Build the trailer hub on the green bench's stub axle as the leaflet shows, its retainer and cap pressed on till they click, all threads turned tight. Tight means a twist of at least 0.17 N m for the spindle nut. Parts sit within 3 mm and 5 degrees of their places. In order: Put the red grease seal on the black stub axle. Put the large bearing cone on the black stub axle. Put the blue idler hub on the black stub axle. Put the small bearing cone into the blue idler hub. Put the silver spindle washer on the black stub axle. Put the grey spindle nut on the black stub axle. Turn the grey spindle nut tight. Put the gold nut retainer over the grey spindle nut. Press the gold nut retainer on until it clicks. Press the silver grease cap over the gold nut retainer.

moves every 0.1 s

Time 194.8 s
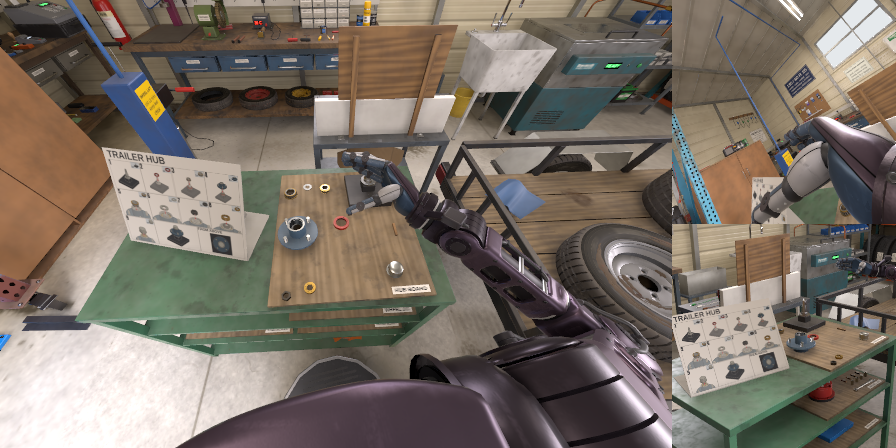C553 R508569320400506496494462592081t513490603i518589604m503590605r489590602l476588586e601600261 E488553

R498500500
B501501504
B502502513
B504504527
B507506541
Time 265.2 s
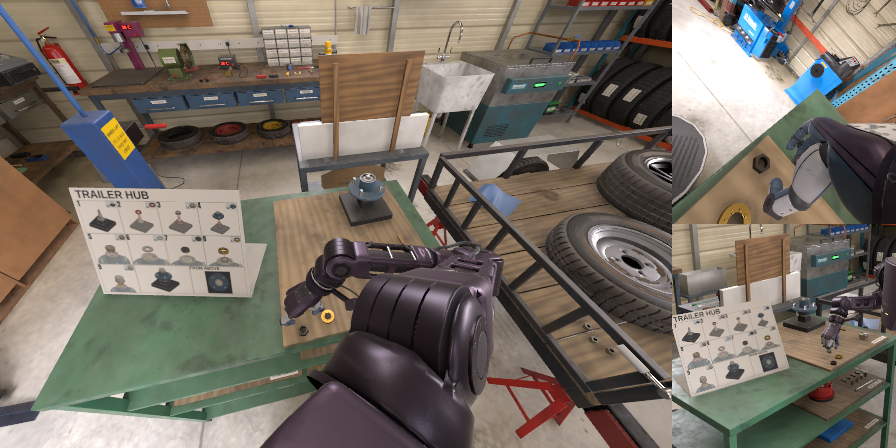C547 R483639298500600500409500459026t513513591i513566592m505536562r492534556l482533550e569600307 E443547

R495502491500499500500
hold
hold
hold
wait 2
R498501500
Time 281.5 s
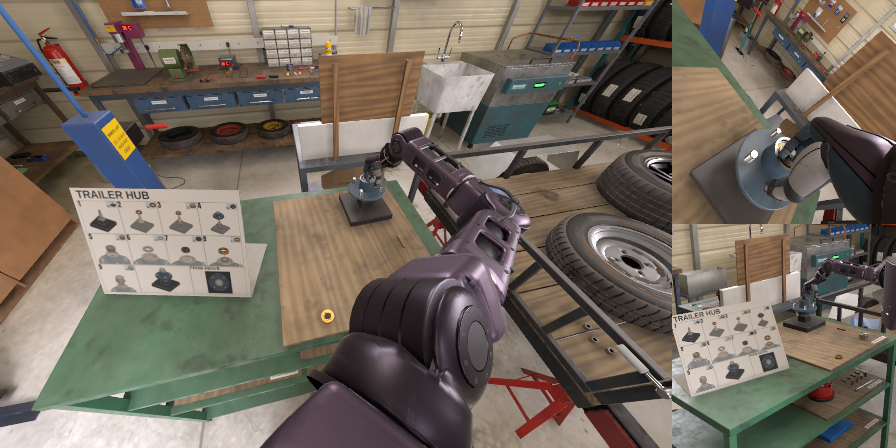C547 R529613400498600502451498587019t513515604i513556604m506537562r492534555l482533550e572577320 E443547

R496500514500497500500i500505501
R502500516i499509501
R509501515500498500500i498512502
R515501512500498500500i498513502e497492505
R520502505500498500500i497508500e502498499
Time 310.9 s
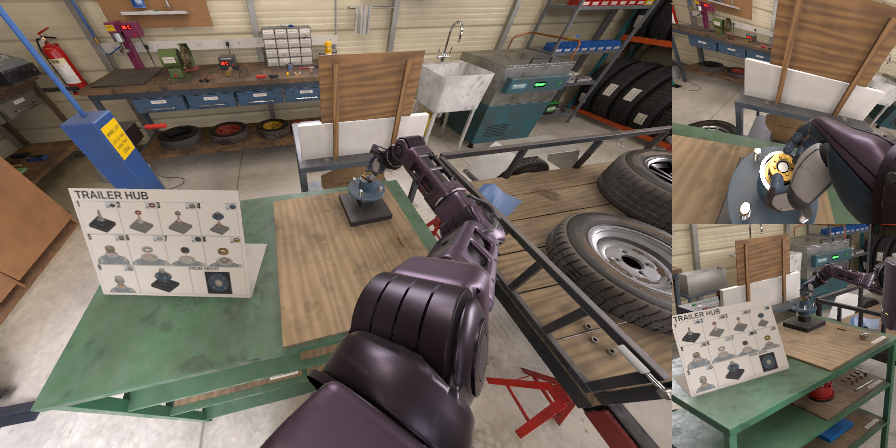C547 R527613408455589502505500600017t514518591i515558592m505536561r492533554l482533549e567585320 E443547

Rt502521491i504477488m500500497r500500498l501501498
Ri503477487r500500498
Rm500500497r500500498l500500498
Rr500500498l500500498
hold
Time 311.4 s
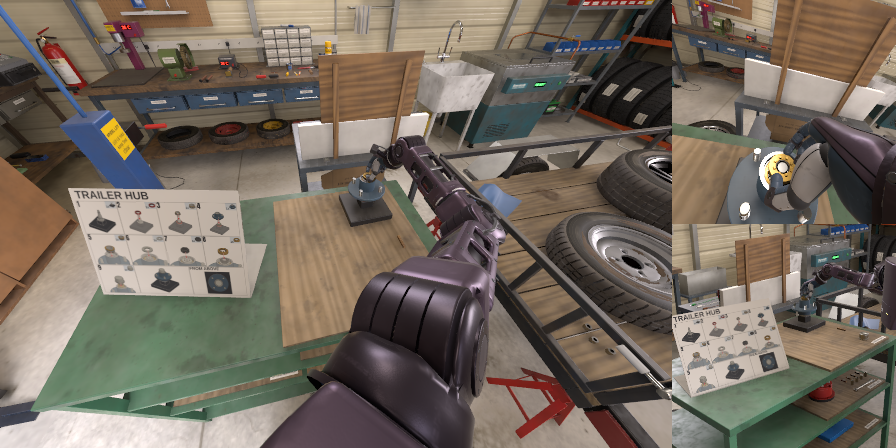C547 R527613408455589502505500600017t514517592i514557592m505537556r492533550l482534545e567585320 E443547

R499499498t502522490m500500498r500500498l500500498
R499497498
R499495498
Rm500501498r500501499l500501499
R498499498
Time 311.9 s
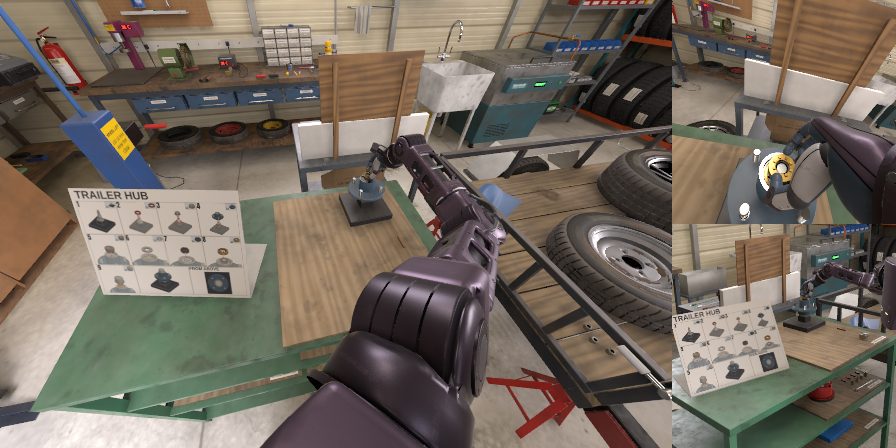C547 R527613408455589502505500600017t515518592i514557593m505537554r492534548l482534544e567585320 E443547

R498502498
R499504498
R499505498t501521489r500501499l500501499
R498505498
R498507498
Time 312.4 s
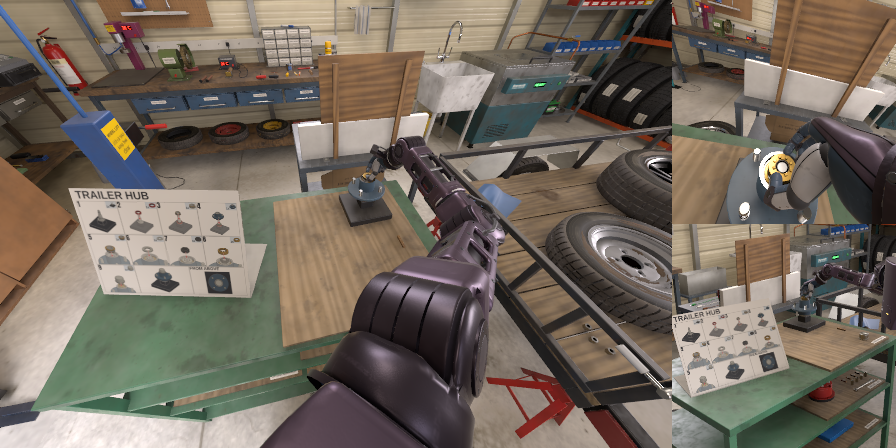C547 R527613408454589503505500600017t515518592i514557592m505538553r492535547l482535543e566585320 E443547

R498509498
R498511498
R498513498
R498514498
R498515498
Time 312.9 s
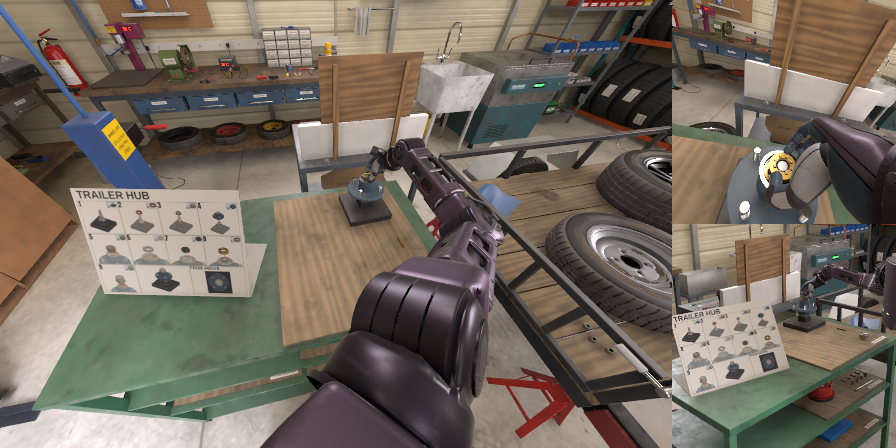C547 R527614409454589504505499600017t516519591i514558592m505538553r492535547l481536543e566586321 E443547

hold
R498515499
hold
hold
R498507499t500513496i503484494r500501500
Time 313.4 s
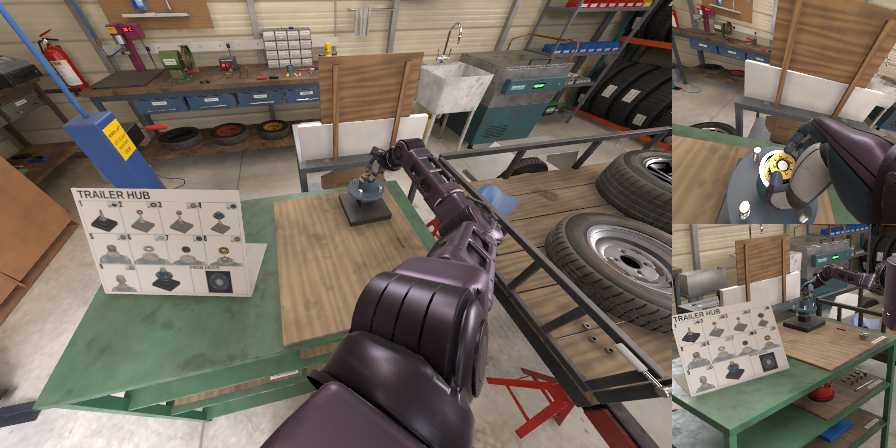C546 R527614410454589504505499600017t516519591i514559592m505538553r492535547l481536543e566586322 E443547

R499501499t500502499i500497499r500501500
R498499499t500498500i500501500r500499500
Rt499496500i499504500r500499500
R498499498t498493499i499508500m500500501r500499501l500499501
Rt498496500m500499505r500498502l501498502
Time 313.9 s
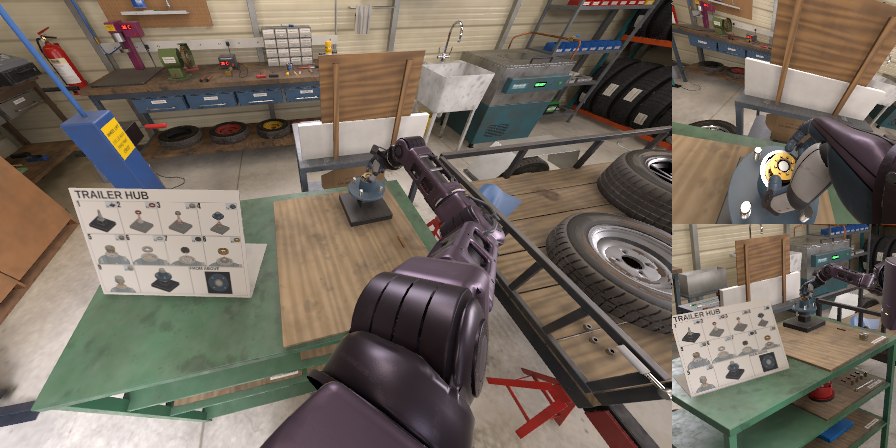C547 R527614408455589502505500600025t515513591i514564592m505537554r492535548l481535543e567586320 E443547

Ri499504500m500499506r500499505l501498504
R499500499t499500500m500499506l501499505
R499503499m500500504r500500503l500499504
R499506499m500500503r500500502l500500503
R499505499r500500502
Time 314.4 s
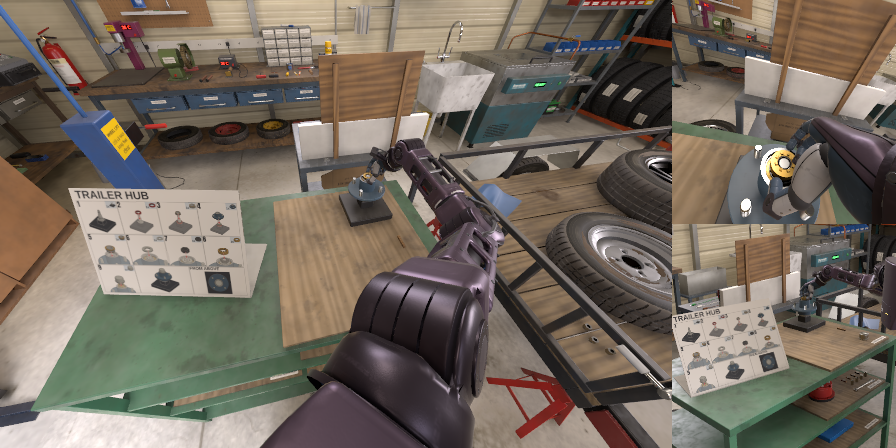C547 R527615408455589502505500600026t514513591i513566592m505536561r492533553l482533548e567586319 E443547

hold
Rr500500502l500500501
Rt501512500i501488500
hold
Ri502488500
Rt499500499i500498498
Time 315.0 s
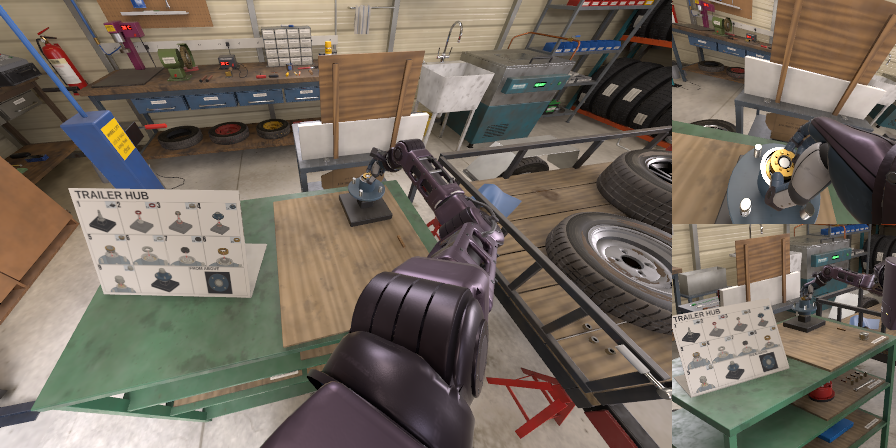C547 R527615408455589502505500600017t514519592i514560593m505536561r492533555l482533550e566586320 E443547

Rt499502498i501493496m500500499r500501498l500500499
Rt500507496i502489494m500500497r500500497l500500498
Rt500509497i502488495l501500498
Rt501512496i503486495m500500497r500500498l501500498
Rm500500497r500500498l501500498
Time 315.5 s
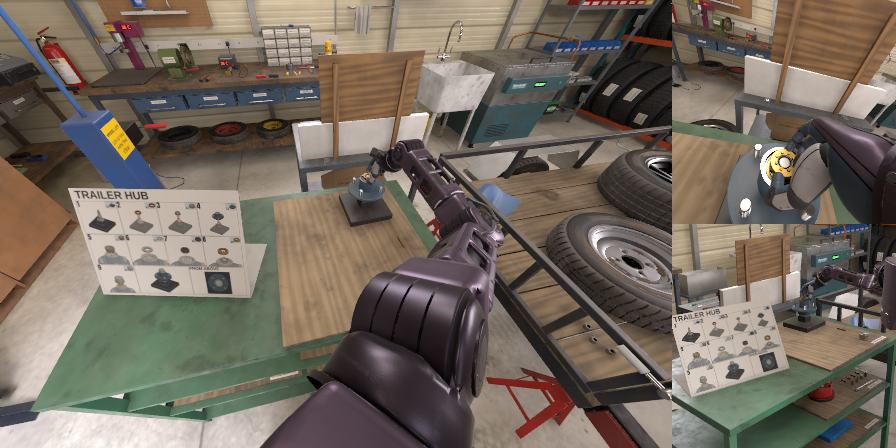C547 R527616408455589502505500600017t514518590i515558592m505536558r492534552l483533547e566586319 E443547

Rr500500498
Rm500500497r499500498l500500498
hold
R498498499i501486494m500500498r500500498l500500498
R498497499
R498496499m500501498r500501498l500501498
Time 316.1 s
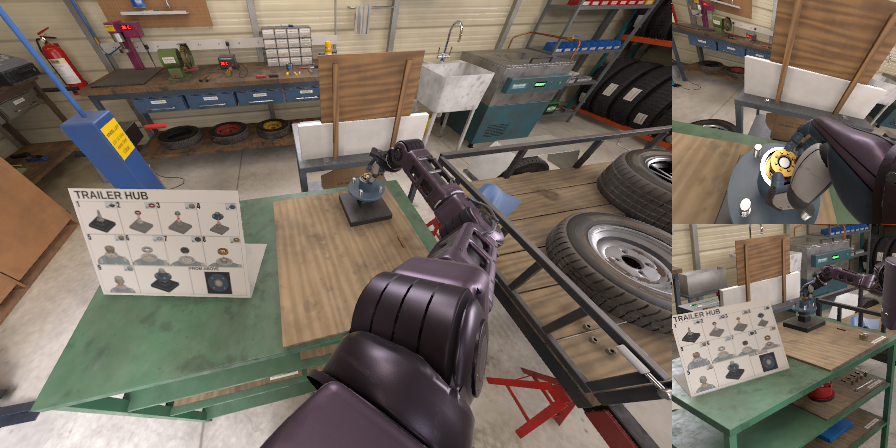C547 R527616408455589502505501600016t514519591i514558592m505536554r492533549l482533545e566586319 E443547

R499495499
R499499499
hold
hold
Rr500501499l500501499
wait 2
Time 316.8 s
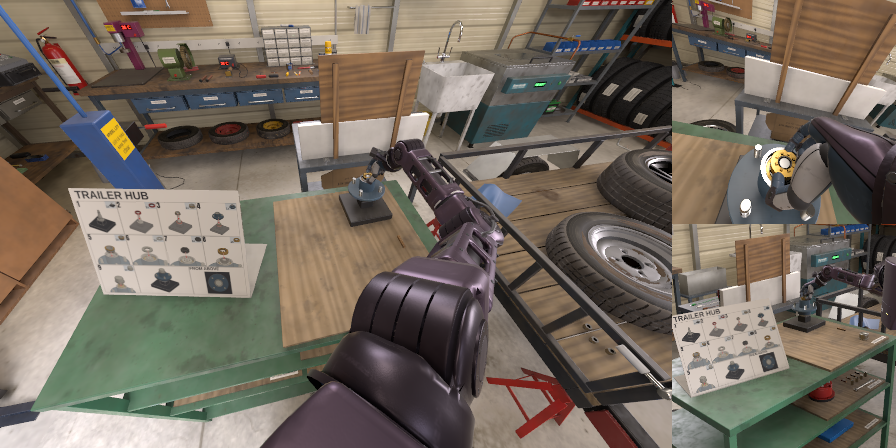C547 R527616408455589502505500600017t514518591i514558592m505537553r492536547l482535542e566586319 E443547

Rt502509497i502489495r500501500
Rt501504499i501495499
Rt500499500i500501500r500499500
Rt499497500i500503500r500499500
Rt499495500i500504499
Rt499492500i499508499m500499504r500500503l500499503
Rt499495499m500500505r500499503
Rt500498499i499504499m500500506r500499506l500498505
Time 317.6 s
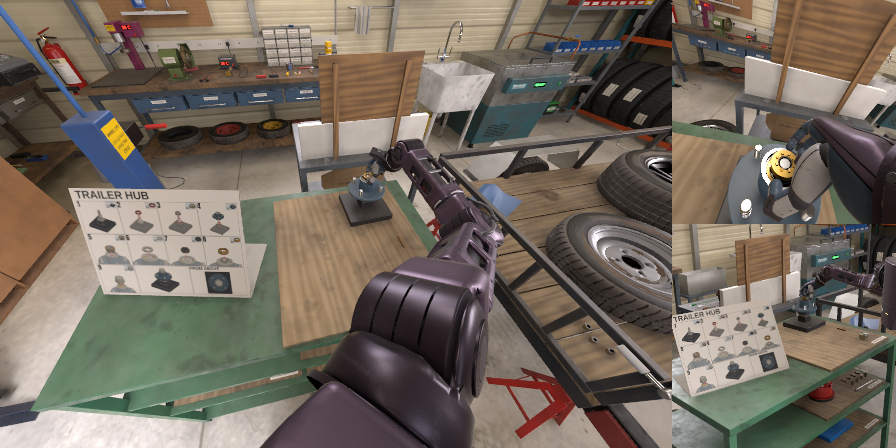C547 R527615408455589502505500600029t513511591i513567592m505537556r492534549l482534545e566586320 E443547

R500499499m500500505l500499502
R503492498t500501500i500499500m500500504
R506485496m500500503r500500503l501500503
R512484484r500500502l501500501
R517488469500499500500l500500501
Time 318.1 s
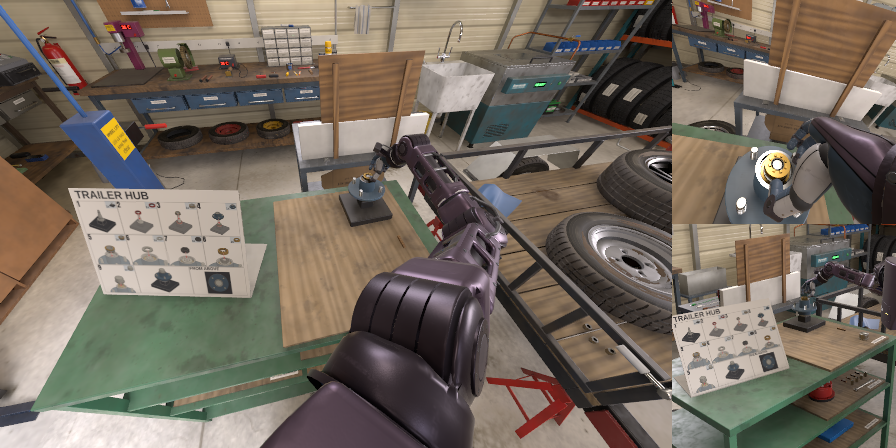C547 R530611406455589502505500600028t513512591i513567591m505537562r492534555l482533549e568586318 E443547

R521496457l500500501
R521504451500498500500
R519511449500497500500
R518515449499497500500
R518517450499497500500
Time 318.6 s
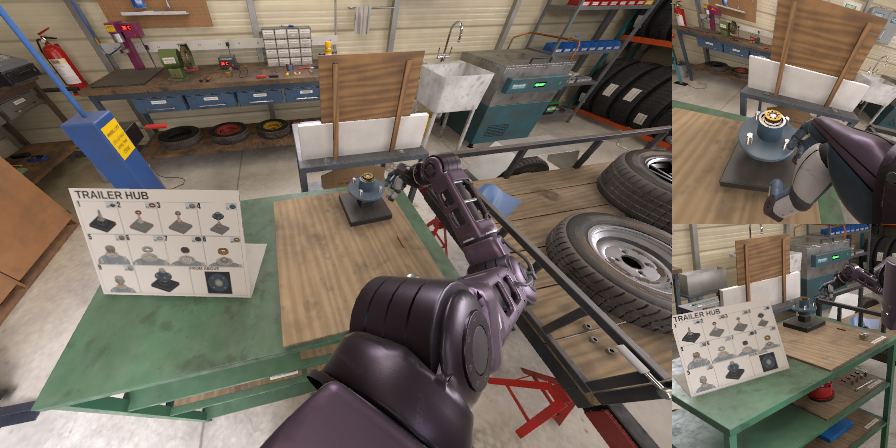C547 R541613383455589501502500600028t513512591i513567591m505537562r492534555l482533549e577598297 E443547

R517518450499497500500e511513451
R517519450499497500500e509511450
R516520451499497500500e505510450
R516521452500497500500
R516521452500497500500
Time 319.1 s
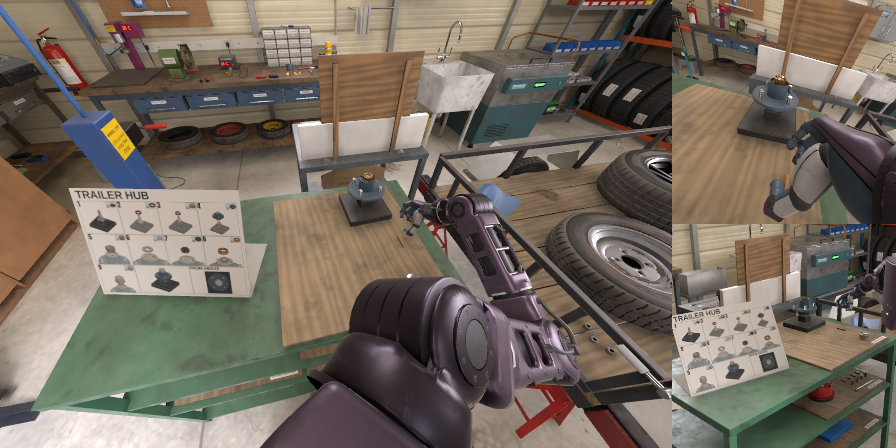C547 R550623358455589499498500600028t513512591i513567591m505537562r492534555l482533550e581604271 E443547

R516521452
R516521452499498501500
R515521455499497501500
R514521458
R511517468
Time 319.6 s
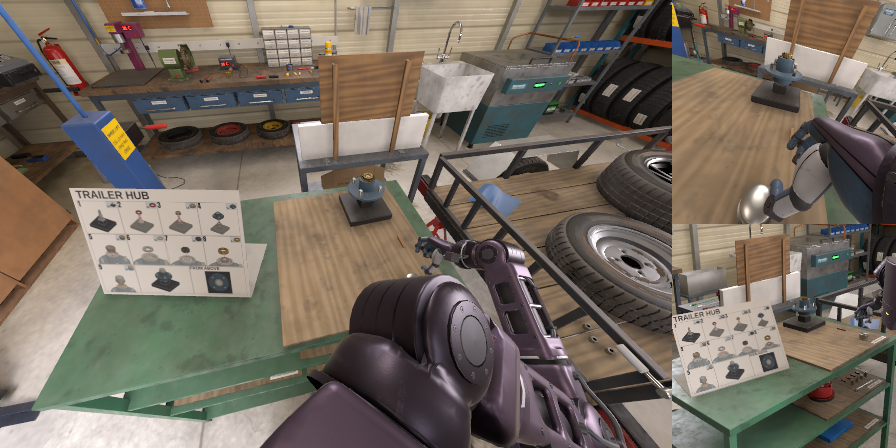C547 R559634335454589497494500600028t513512591i513567591m505537562r492534555l482533550e577605247 E443547

R507512478
R503506489
hold
hold
hold
hold
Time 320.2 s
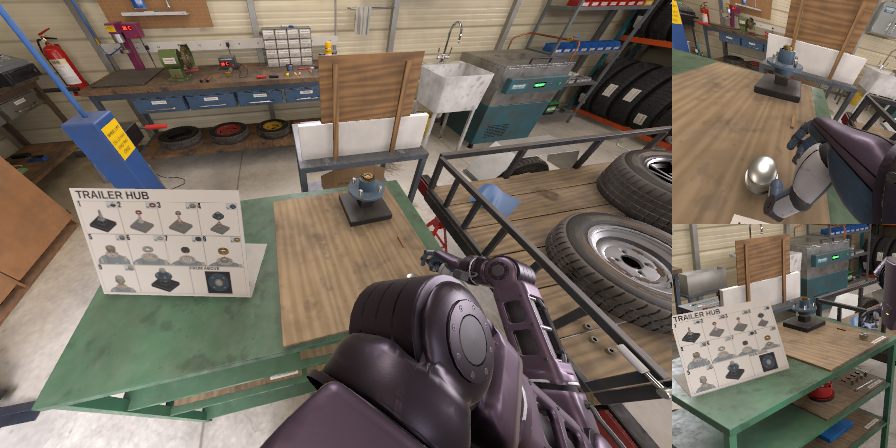C547 R562637329454589497494500600028t513512591i513567591m505537562r492534555l482533550e575605241 E443547

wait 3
Ri500501501
Rt501497506i499505507
Rt503490512i499513512
Rt502483512i500516511
Rt500482507i501516505
hold
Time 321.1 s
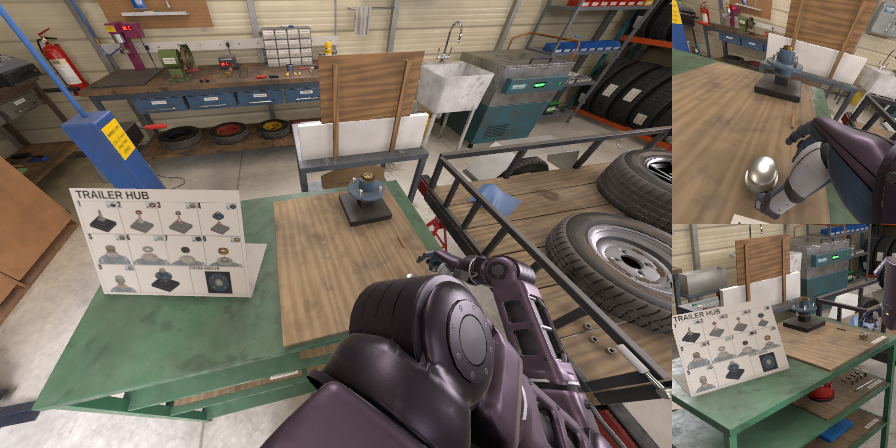C547 R562637329454589497494500600053t515496604i512586604m505537562r492534555l482533550e575605241 E443547

Rt498495500
Rt498498499
hold
Rt500499500
hold
